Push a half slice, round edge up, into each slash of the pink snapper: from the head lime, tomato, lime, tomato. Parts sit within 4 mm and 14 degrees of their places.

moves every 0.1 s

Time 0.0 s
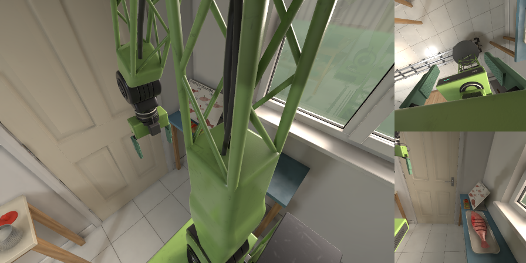C543 R460619354500600500579500561104e504466296

hold
B500500497
B500500490
B500500479
B500500468
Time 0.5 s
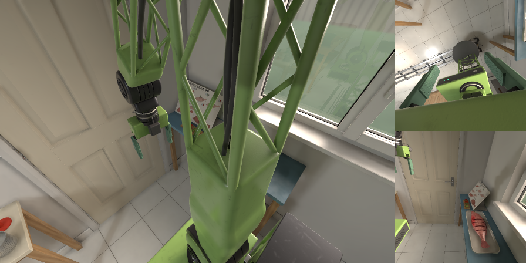C543 R460619354500600500579500561104e504466295

B500500458
B500500449
B500500441
B500500435
B500500429
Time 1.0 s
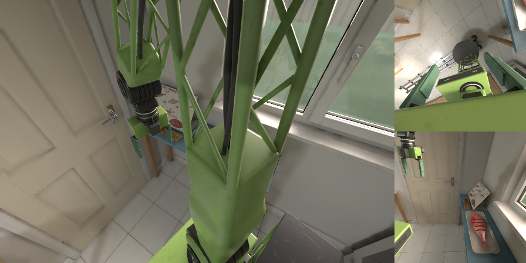C543 R460619354500600500579500561104e504466295

B500500424
B500500421
B500500420
B500500420
B500500422
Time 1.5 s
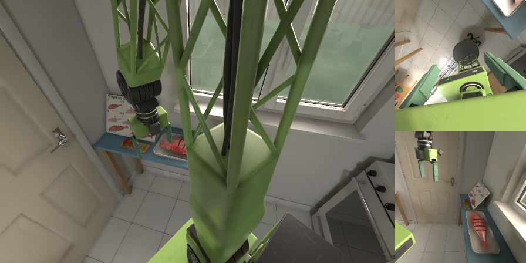C543 R460619354500600499579500561104e504466296

B500500425
B500500429
B500500434
B500500441
B500500449
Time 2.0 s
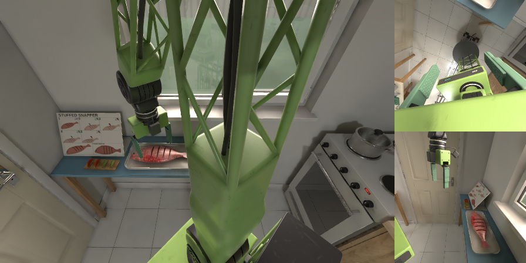C543 R460619354500600499579500561104e504466295

B500500458
B500500468
B500500478
B500500489
hold
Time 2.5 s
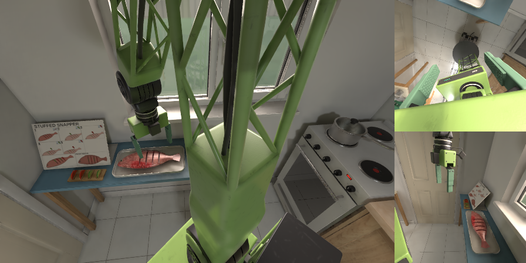C543 R460619354500600500579500561104e504466295

hold
R492506502500502500500 B500500500
R483513504500504500500
R472520507500505500500
R467524508500506500500
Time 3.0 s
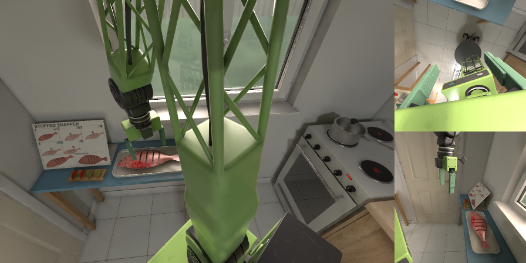C543 R451625356501600500583500556104e497467303

R462528509500506500500
R458531510500506501500
R456532510500506501500
R456532510500506501500
R456532510500506500500
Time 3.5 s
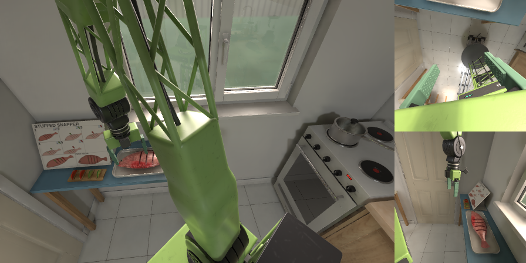C543 R429642361501600499589500546104e471475324

R457531511500506500500
R457531510500506501500
R457532510501506501500
R456532510501506501500
R456532511500506501500
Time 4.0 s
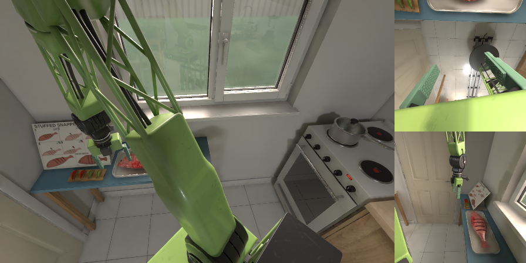C543 R406659367501600500593499536104e444488339

R457531511500505501500
R457532511500505501500
R456532510500506501500
R456532511501506501500
R456531510501506500500
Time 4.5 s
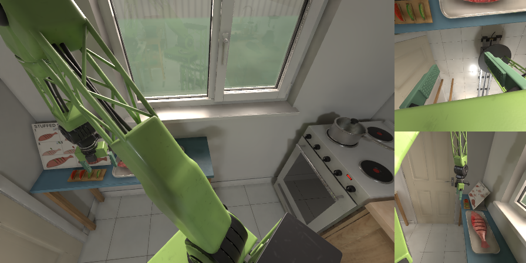C543 R385675372500600500596500527104e420504348

R457531510500506500500
R457532511500506501500
R457531510500506501500
R458530509501506501500
R462528509501506501500
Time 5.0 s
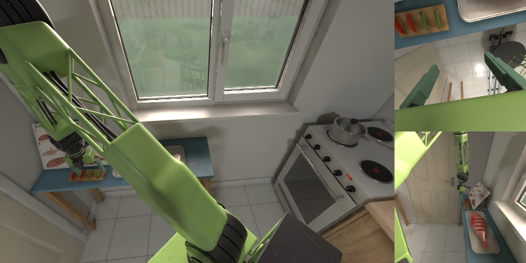C543 R360693378500600500599500514104e401522353

R469522508500505501500
R477516506500505501500
R486511504500504500500
R492506502500502500500
R496503501
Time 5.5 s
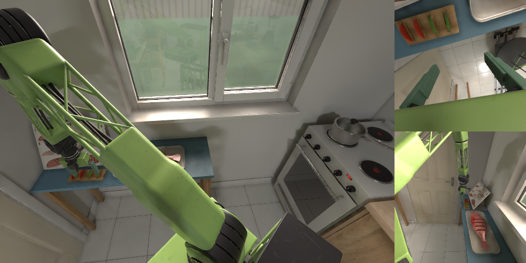C543 R350700380500600500600500508104e393532356

hold
hold
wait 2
R498506507500501500460
R496512514500501500460
R494519521500501500460
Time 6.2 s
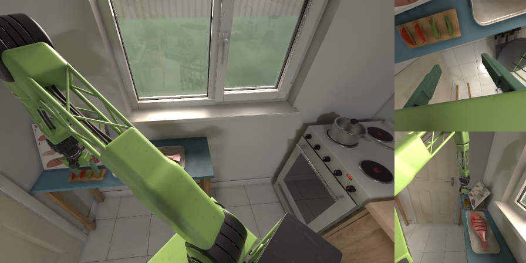C543 R349703383500600500600500507092e392535358

R493523525500501500460
R491528529500501500460
R490531532501501500460
R492533528501501501460
R494532522500501501465
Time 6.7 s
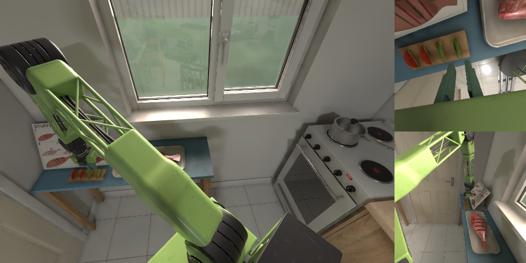C543 R345720399500600500600500505013e387550370

R496526514
R498518507
R499511502
R500507501
hold
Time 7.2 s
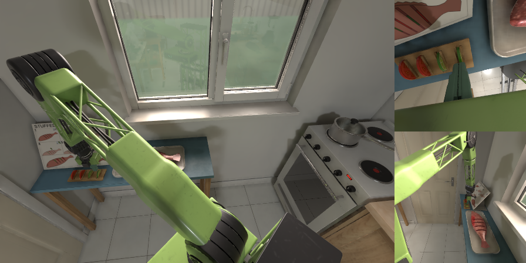C543 R344727402500600500600500504000e384559374

R500501500
hold
hold
R500500500500500500526
hold
hold
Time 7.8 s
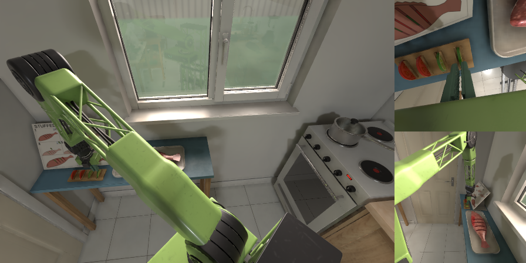C543 R344727402500600500600500504013e384559375

hold
hold
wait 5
R500506500
R501511500
R500514500
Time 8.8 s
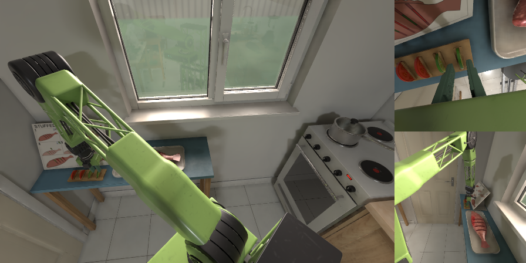C543 R344730402500600500600500504026e384561375

R500513500
R500511500
R500507500
R500503500
hold
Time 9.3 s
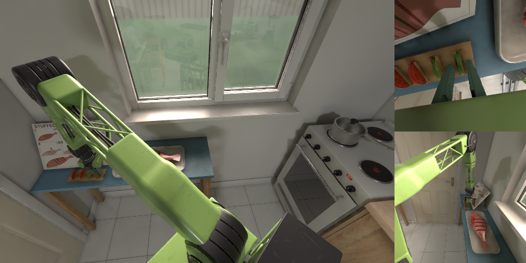C543 R344734402500600500600500504026e382565376

R500500500500500500481
hold
hold
hold
hold
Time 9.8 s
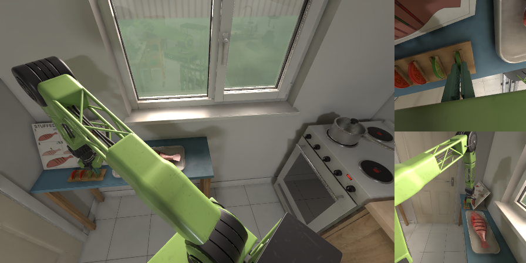C543 R344734402500600500600500504005e382565376

hold
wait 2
R500492500
R501483500
R503474501
R507469503
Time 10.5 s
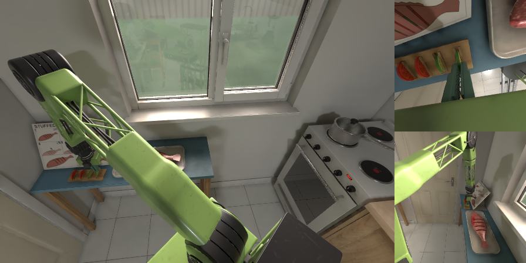C543 R345728403500600500600500504005e384560375

R518467508500499500500
R531471513
R540481517500499500500
R545489518500499499500
R547495519500498499500
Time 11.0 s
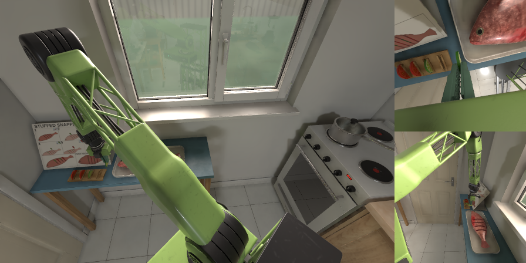C543 R364715410500600500600500507005e398546380

R546496519
R546498519500499500500
R546498519500499500500
R547498520
R546498519500499499500
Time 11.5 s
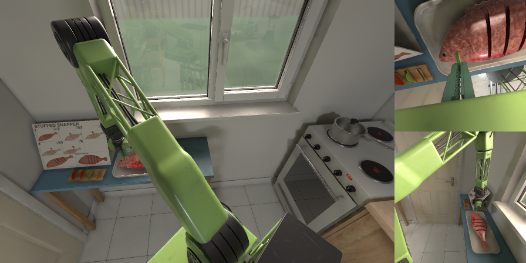C543 R389714421500600500600500508005e413541392

R543500518
R539503516500499500500
R529506512
R518508508
R509508503500500499500
